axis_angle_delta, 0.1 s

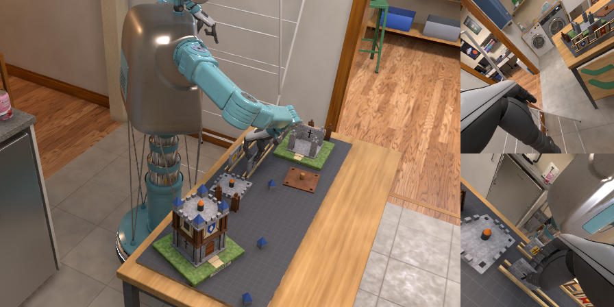R 256 -356 78, 0 0 -100, -70 71 0, 4, tips 15 35 124, 24 54 125, 6 54 126. L 288 392 234, 0 0 -100, -92 39 0, 64, tips 15 8 124, 15 -100 126, 6 -43 74. Base. Camera -339 -1626 1059, 30 76 -57, 94 -32 7

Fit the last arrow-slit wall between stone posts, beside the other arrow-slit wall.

right position: 0.0 0.0 0.4; rotation: -1.00 -0.07 0.00 0.2; gripper: 0.0; thumb: 0.1 1.0 -0.3; index: -0.1 -0.5 -0.2; middle: 0.0 -0.7 -0.3
left gripper: 6.4; thumb: 0.0 -0.1 0.0; index: 0.0 -0.2 0.0; middle: 0.0 0.0 0.0
